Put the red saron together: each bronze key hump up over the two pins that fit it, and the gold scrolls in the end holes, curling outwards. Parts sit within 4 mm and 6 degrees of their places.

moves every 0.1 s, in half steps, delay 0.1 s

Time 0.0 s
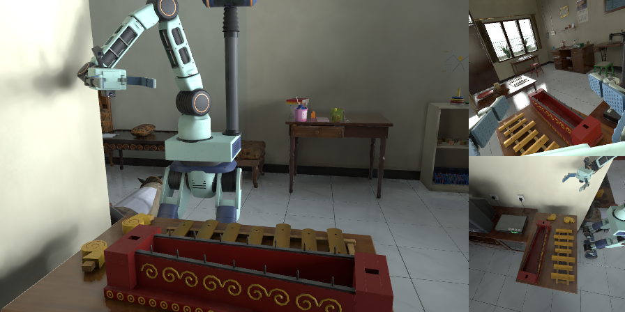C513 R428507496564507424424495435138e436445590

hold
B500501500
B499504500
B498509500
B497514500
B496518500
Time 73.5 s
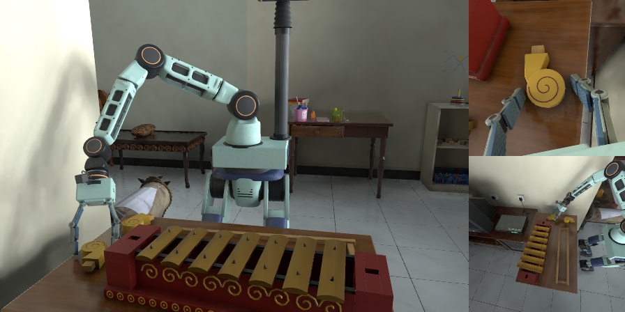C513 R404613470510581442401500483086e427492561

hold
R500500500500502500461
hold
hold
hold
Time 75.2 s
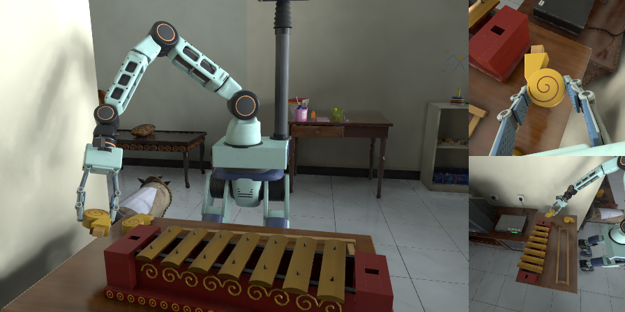C513 R410587466502580440414471458062e438474565

R533446479494456548500
R533450479494456550500
R535454476496454550500
R535456478498454550500
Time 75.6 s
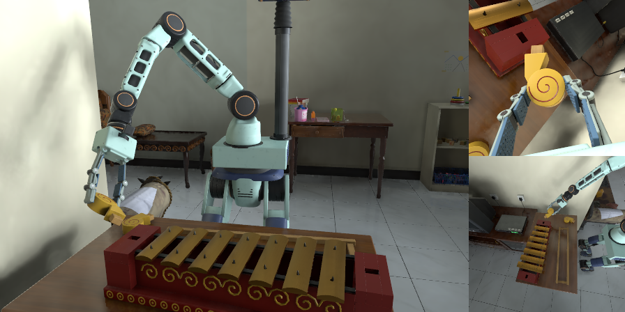C513 R417576461493577436450442436062e444466568

R533460479500458550500
R535462476500458552500
R535468476502458552500
R533472479502458552500
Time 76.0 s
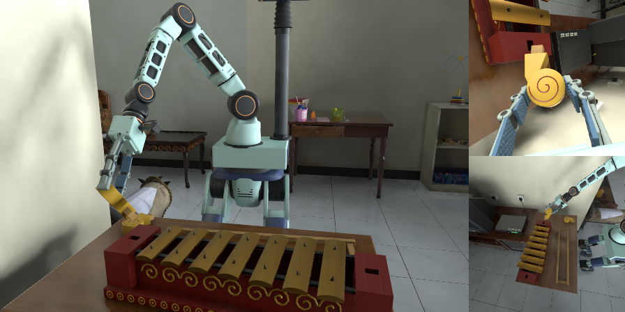C513 R424567456486573433499432426062e453459567

R533476479504460554500
R535478478506460554500
R537482478508462554500
R533486481510464556500
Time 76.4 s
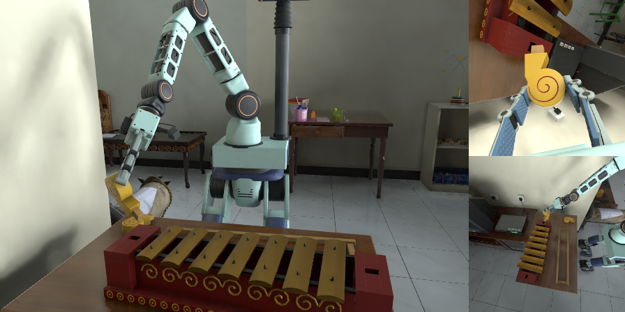C513 R432562451478568430547445431062e464453561

R535490478512464556500
R533490479512464556500
R533494481512464556500
R535494478513466558500
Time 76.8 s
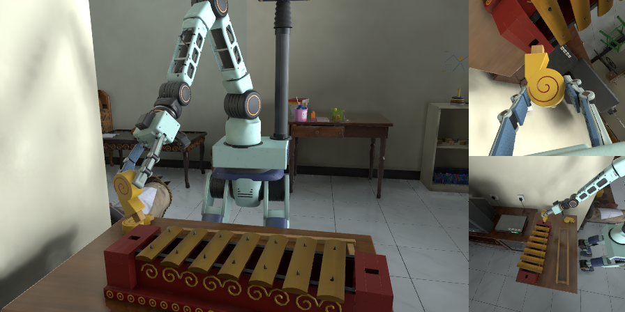C513 R439559447470564429581478446062e481450551

R533498479514468555500
R531502481514470551500
R521520487510478538500
R514536491505486522500
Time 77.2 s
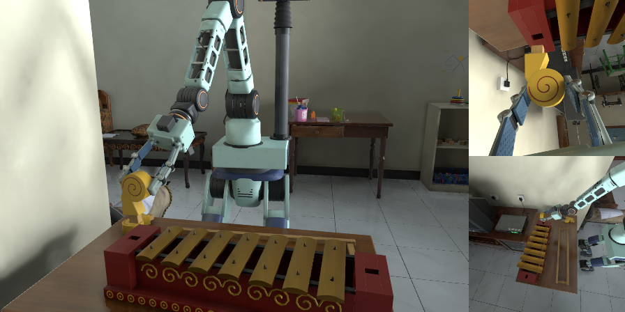C513 R445559442463558427593518467062e494450543

R506530496502494508500
R502510500502498502500
hold
hold
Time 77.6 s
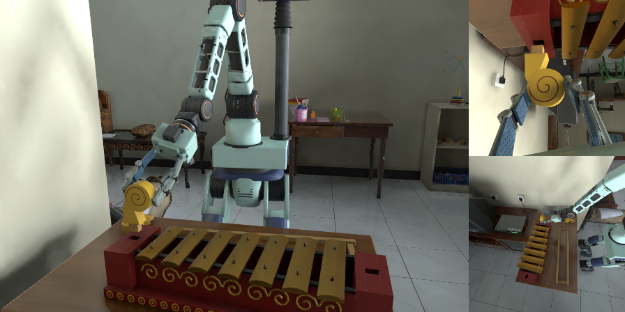C513 R446564442462557427593524471062e495453537

R498512494
R496524490500500498500e497514476
R496528492
R498526496
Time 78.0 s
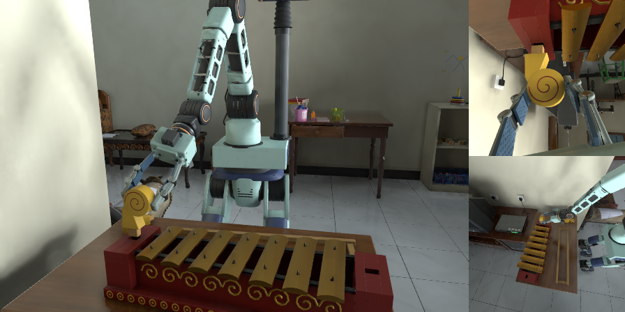C513 R446567440463557427593523471062e495454535

R500528500
R500532500
R500522502
hold
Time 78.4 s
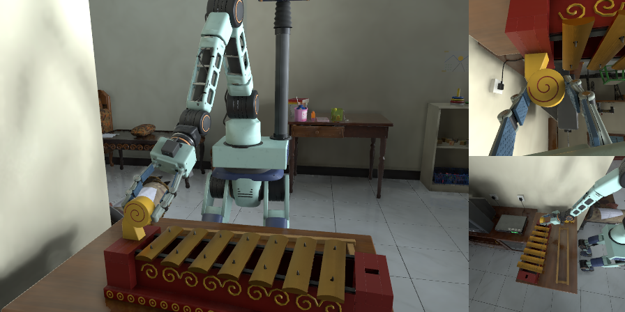C513 R446574440463557427593524471062e493458530

R500502502502500500500
hold
hold
R500502502502500500520
hold
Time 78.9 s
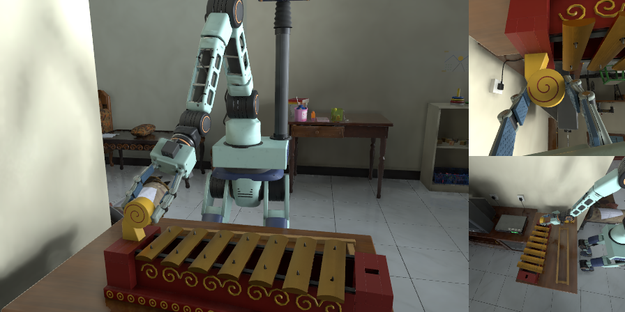C513 R446574440463557427593524471062e493458529

hold
R500498498
hold
hold
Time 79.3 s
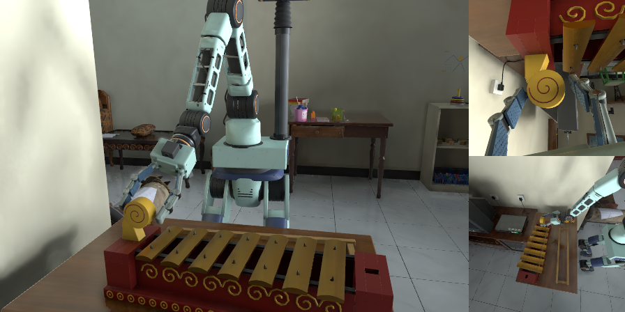C513 R446574440463558427593524472082e493458530

hold
R498500498516504493500
R498498494535506484500
R500494494545508480500
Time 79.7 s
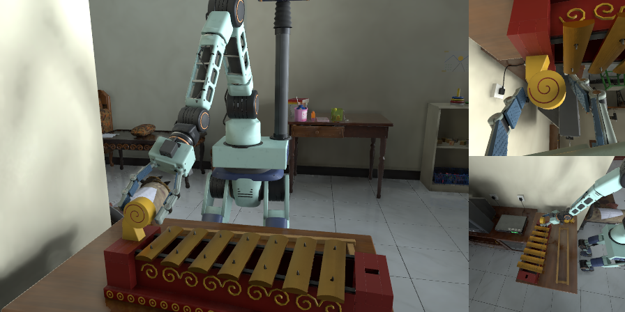C513 R445574440464565433593523472082e494457530

R498496494549510478500
R500498494551510476500
R498500494551510476500
R496500496551510478500
